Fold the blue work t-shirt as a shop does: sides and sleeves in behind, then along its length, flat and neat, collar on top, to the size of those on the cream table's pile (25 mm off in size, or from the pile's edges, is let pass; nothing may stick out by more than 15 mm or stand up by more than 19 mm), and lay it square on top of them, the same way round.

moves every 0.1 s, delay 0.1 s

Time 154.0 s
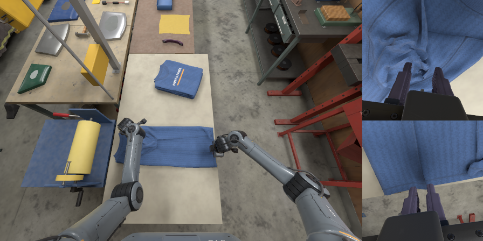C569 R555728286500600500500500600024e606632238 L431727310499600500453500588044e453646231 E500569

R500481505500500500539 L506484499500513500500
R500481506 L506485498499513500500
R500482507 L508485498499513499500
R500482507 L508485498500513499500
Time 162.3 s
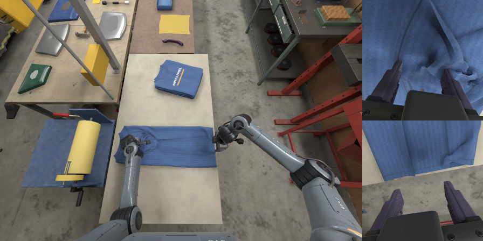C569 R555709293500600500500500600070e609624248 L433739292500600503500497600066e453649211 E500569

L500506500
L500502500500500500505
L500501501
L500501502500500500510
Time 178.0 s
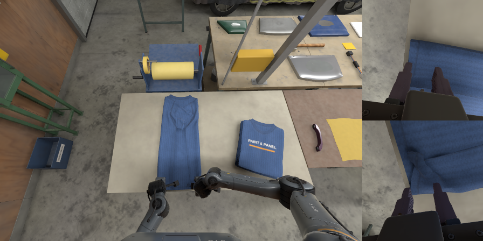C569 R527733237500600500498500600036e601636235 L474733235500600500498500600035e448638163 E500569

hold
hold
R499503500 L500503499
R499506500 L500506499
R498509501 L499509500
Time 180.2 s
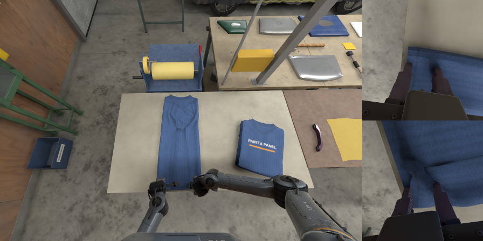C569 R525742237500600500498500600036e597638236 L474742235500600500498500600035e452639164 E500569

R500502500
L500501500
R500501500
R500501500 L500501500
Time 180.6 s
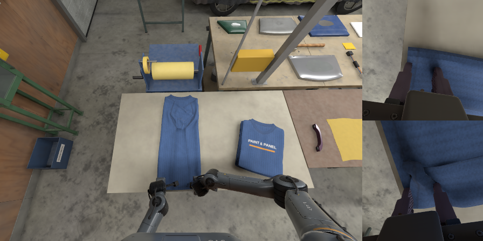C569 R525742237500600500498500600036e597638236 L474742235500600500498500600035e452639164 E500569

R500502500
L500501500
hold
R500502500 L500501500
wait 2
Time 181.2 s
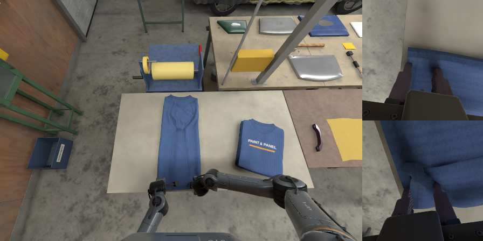C569 R525743237500600500498500600036e597638236 L474743235500600500498500600035e452639165 E500569

L500501500
R500502500
hold
L500501500
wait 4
R500502500499500500495 L500501500500500499495
L500501501
R500502501500500500490 L500501502500500500490
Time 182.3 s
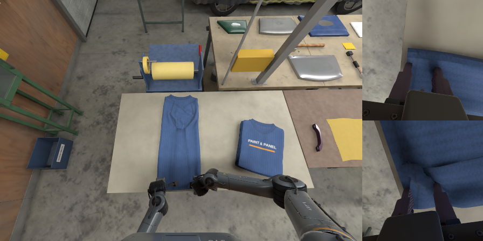C569 R525743237500600500498500600036e597638236 L474743235500600500497500600035e452639165 E500569

R500502502500500500490 L500501502500500500490
R500502503500500500490 L500501502500500500490
R500502502 L500501501
R500502503500500500490 L500501502
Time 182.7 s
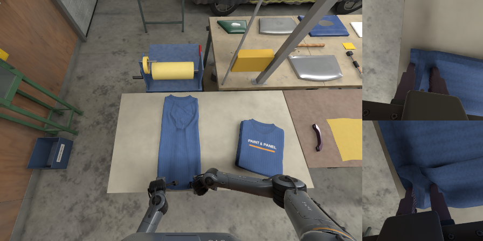C569 R525743238500600500498500600026e596638236 L474743236500600500497500600026e452639165 E500569

R500502503 L499502503501500500492
R501502504 L499502502501500500493
L500502501
R501502504 L500502502500500500497
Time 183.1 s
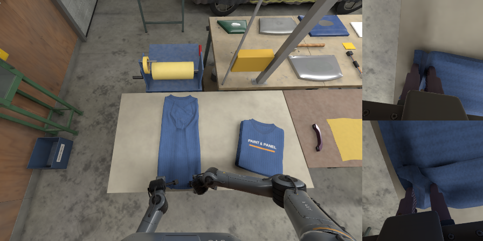C569 R525743239500600500497500600026e596638236 L474743237500600501497499600014e453639166 E500569

L500502502
R501502504500500500490 L500502503500500500494
R501503502500500500492 L500502502500500500494
R501503502500500500493 L500502502
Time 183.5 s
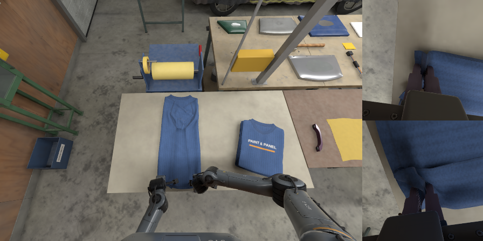C569 R525743240500600500497500600009e596638237 L474743238501600500497500600009e453640166 E500569

hold
R501502500
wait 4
R501503499500500500508
R501503498500500500512
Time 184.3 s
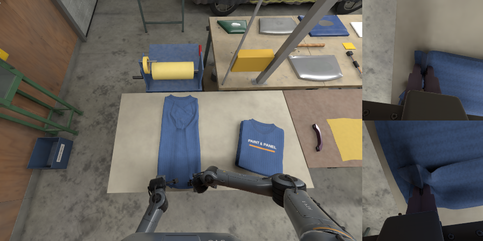C569 R525743240500600500497500600004e596638237 L474743238501600500497500600009e453640167 E500569

R501502497
R501502497499500500512
R501502498
R501502498500500500505
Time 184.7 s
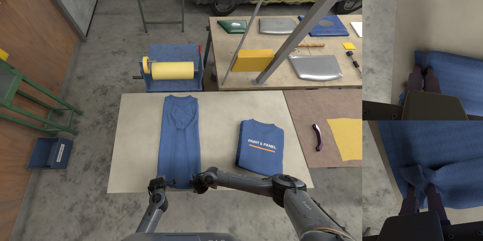C569 R525743239500600500497500600019e596638236 L474743238501600500497500600009e453640167 E500569

R501502497
R501502497500500500504
hold
R501502497499501500504
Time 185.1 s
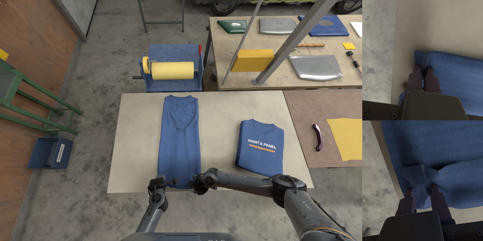C569 R525743238500600500497500600028e597638236 L474743238501600500497500600009e453640167 E500569

R501503496
R501503497500500500505
R501502496
R501502496500500500504
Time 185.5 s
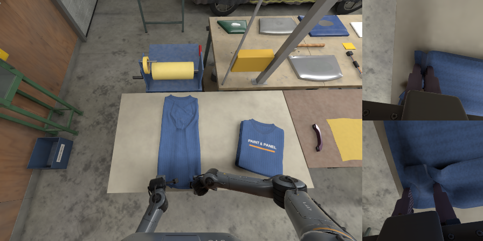C569 R525743238500600500497500600036e597638236 L474743238501600500497500600009e453640167 E500569

hold
R501502497
hold
hold
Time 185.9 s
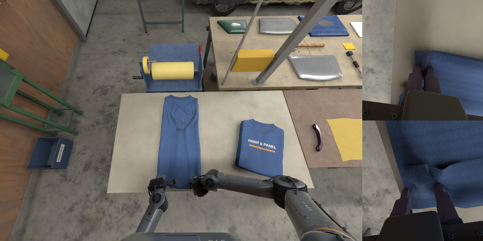C569 R525743237499600500497500600040e597638235 L474743238501600500497500600009e453640167 E500569

R501498498
R502494499
R503490501
R502487502
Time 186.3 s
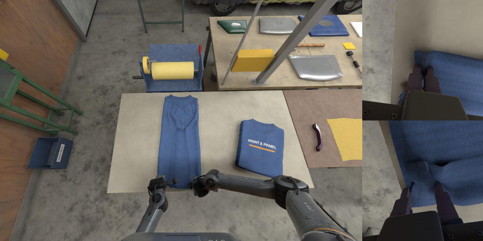C569 R525741236500600500497500600040e598637235 L474743238501600500497500600009e453640167 E500569

R502488501
R502490501
hold
hold
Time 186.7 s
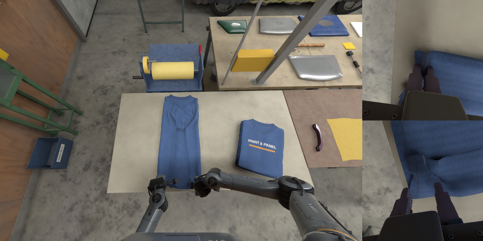C569 R526736237499600500497500600040e601636235 L474743238501600500497500600009e453640167 E500569

R500500500
hold
hold
R500502500
R500505500501500499500
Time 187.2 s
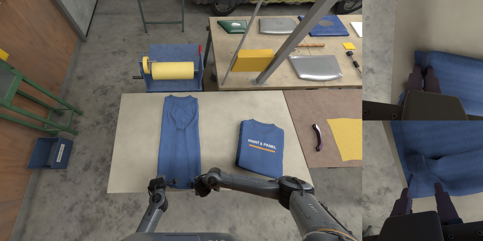C569 R526736237500600500497500600040e601636235 L474743238501600500497500600009e453640167 E500569

R501507500
R501507500502500500500
R501508501503500500500
R502508500
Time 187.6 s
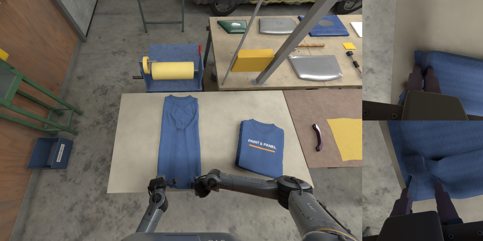C569 R527739237500600502497498600040e600637235 L474743238501600500497500600009e453640167 E500569

R501506500502500500500
R500505500502501500497
hold
hold
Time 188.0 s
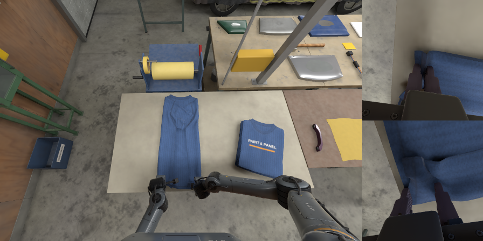C569 R527742237501600505498495600040e599637235 L474743238501600500497500600009e453640167 E500569

hold
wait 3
R500501501
R500502501
R500502501500500500495
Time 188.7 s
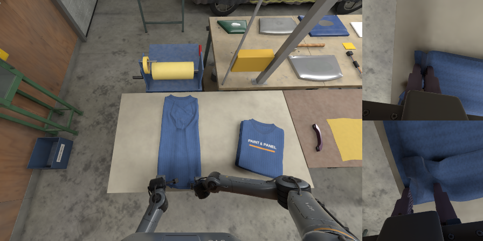C569 R527742237501600505498495600037e599637235 L474743238501600500497500600009e453640167 E500569

R501501501
R500501502500500500490
R500502503
R500502503500500500490
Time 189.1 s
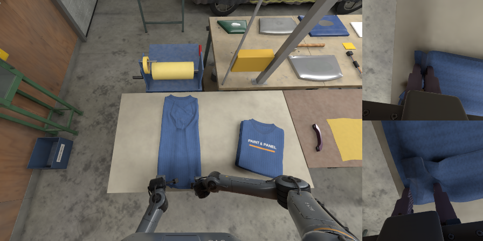C569 R527742238501600505498495600030e599637235 L474743238501600500497500600009e453640167 E500569

R500501503
R500502503500500500496
R500502503
R501502502500500500494
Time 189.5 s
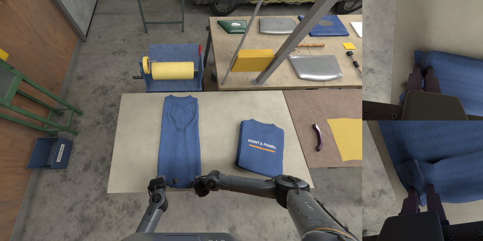C569 R527743239501600505498495600017e599637236 L474743238501600500497500600009e453640167 E500569

R501502503
R501502502500500500494
R501503503500500500494
hold
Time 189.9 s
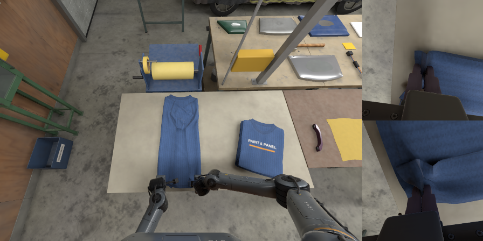C569 R527743240500600505498495600005e599637236 L474743238501600500497500600009e453640167 E500569

hold
hold
R501503501500500500490
hold
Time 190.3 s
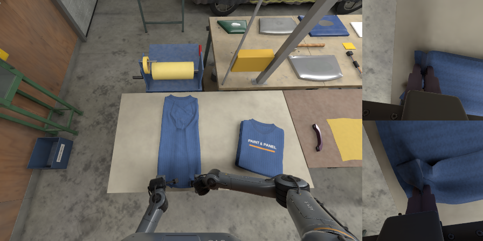C569 R527743241500600505498495600004e598637236 L474743238501600500497500600009e453640167 E500569

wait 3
R501503500500500500510
R501502499500500500508
R501502498500500499514
R501502497
R501502496500500500520
